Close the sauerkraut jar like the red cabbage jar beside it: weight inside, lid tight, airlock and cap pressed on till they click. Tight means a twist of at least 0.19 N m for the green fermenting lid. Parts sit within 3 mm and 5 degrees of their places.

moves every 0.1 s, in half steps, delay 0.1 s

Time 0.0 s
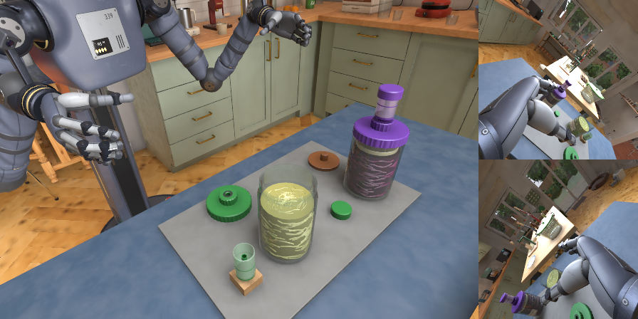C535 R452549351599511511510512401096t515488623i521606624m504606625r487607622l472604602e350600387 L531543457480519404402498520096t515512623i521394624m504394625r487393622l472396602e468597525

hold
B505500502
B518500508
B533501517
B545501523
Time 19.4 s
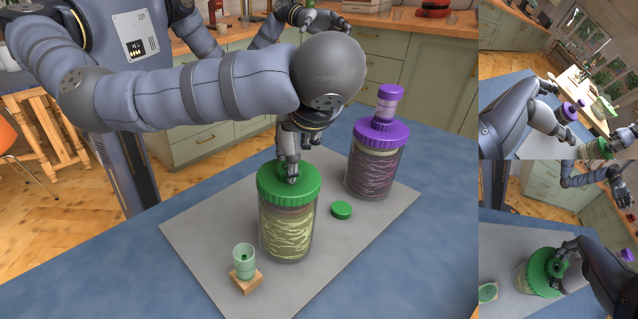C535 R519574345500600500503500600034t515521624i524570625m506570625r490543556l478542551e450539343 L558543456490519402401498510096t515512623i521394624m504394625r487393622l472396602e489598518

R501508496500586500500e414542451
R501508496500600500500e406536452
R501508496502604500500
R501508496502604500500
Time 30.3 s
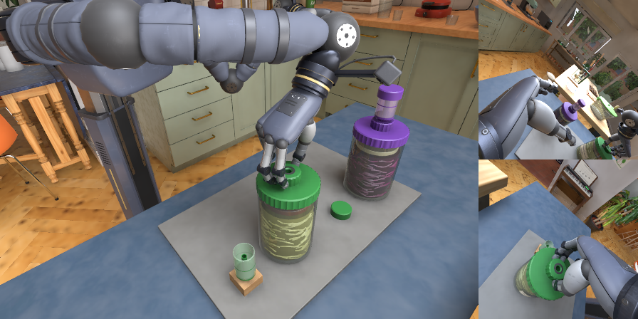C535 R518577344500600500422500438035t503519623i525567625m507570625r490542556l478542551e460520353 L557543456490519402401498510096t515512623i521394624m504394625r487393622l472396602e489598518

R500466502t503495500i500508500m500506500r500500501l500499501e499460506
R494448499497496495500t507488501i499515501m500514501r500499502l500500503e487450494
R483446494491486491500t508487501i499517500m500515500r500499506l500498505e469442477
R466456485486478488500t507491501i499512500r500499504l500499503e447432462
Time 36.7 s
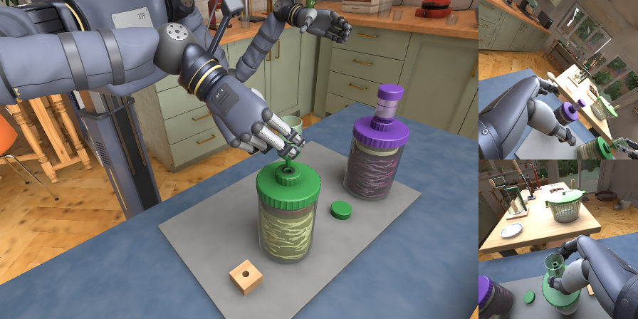C535 R518560345568571517524500403031t515521624i523566625m506568625r490543556l478542551e409522323 L558543456490519402401498510096t515512623i521394624m504394625r487393622l472396602e489597517

R500520500
R500518502
R500516500
R500510500
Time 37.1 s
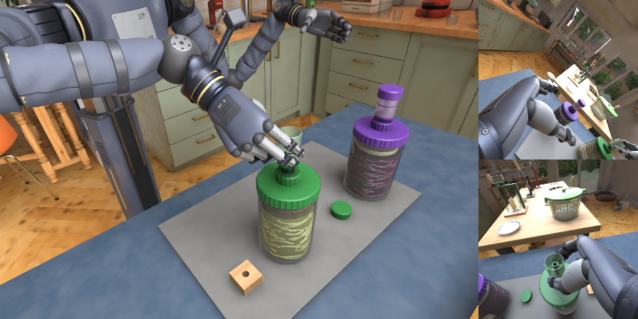C535 R518565345567572516524499403031t515521624i523566625m506568625r490543556l478542551e409524323 L558543456490519402401498510096t515512623i521394624m504394625r487393622l472396602e489597517

hold
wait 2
R498502500t502538486i498482494m499481492
R500506500t504547479i497478492m499476489
R500510500t505547478i497477491m499476488
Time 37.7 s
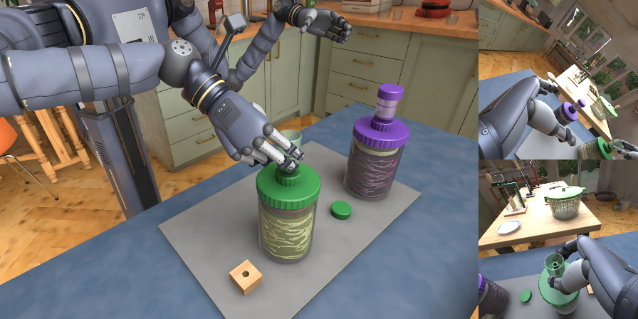C535 R518566345567572516524499403030t514522624i523566625m506568625r490543556l478542551e409524323 L558543456490519402401498510096t515512623i521394624m504394625r487393622l472396602e489597517

R500512500t506549477i497476491m498474488
R498514500
R498518500
R500522500
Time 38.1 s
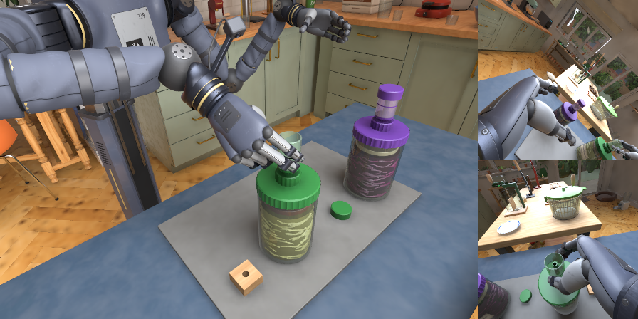C535 R518567345568572516524499403030t516522624i523566625m508568625r490543556l478542551e409525323 L557543456490519402401498510096t515512623i521394624m504394625r487393622l472396602e489597517

R500526500
R500530500
R500534500
R502538498
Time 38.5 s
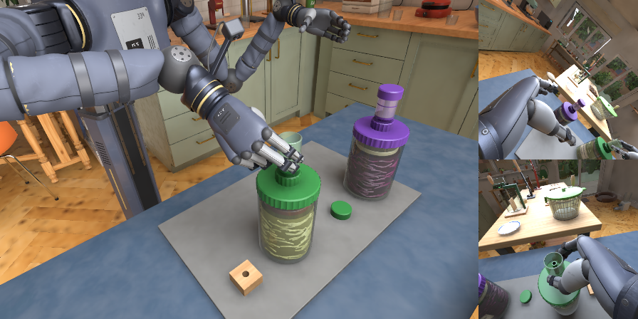C535 R518567345569571516525498403030t517523624i524566625m508568625r490543556l478542551e409526323 L557543457490519402401498510096t515512623i521394624m504394625r487393622l472396602e489597517

R502542498e510504501
R502546498
R502550498
R502554498
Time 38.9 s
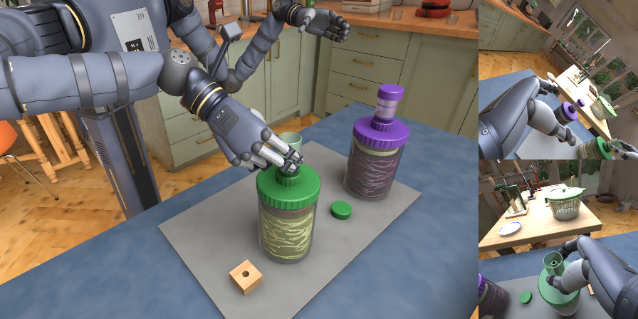C535 R518568345570570516525497403029t519523624i524566625m509568625r490543556l478542551e409526323 L557543457490519402401499510096t515512623i521394624m504394625r487393622l472396602e489598517

R502558498t503548477i496475490
R502564498
R507506493502500502500
R509504493502500502500
